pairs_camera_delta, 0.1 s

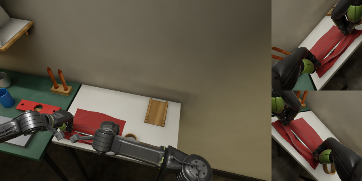R -127 210 830, -4 66 75, -1 -75 66, 0, tips 15 45 123, 22 53 126, 3 49 126, -13 47 122, -28 49 109. L -297 175 854, -4 66 75, -48 65 -59, 0, tips 13 -47 122, 21 -45 124, 3 -50 127, -13 -47 121, -28 -49 109. Base. Camera 1666, 3 -65 -76

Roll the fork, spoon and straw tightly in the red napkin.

R: position x=+5 y=-11 z=+16 rotation rx=-0.4 ry=+0.1 rz=-0.1 thumb thumb_x=+6 thumb_y=+37 thumb_z=-23 index index_x=-4 index_y=-26 index_z=-14 middle middle_x=+3 middle_y=-13 middle_z=-7 ring ring_x=+0 ring_y=+0 ring_z=+0 little little_x=+0 little_y=+0 little_z=+0 | L: position x=+5 y=-14 z=+17 rotation rx=-0.6 ry=+0.0 rz=+0.0 thumb thumb_x=+8 thumb_y=-34 thumb_z=-21 index index_x=-3 index_y=+20 index_z=-10 middle middle_x=+2 middle_y=+15 middle_z=-9 ring ring_x=+0 ring_y=+0 ring_z=+0 little little_x=+0 little_y=+0 little_z=+0 | base forward=+0 left=+0 turn_left=+0.0
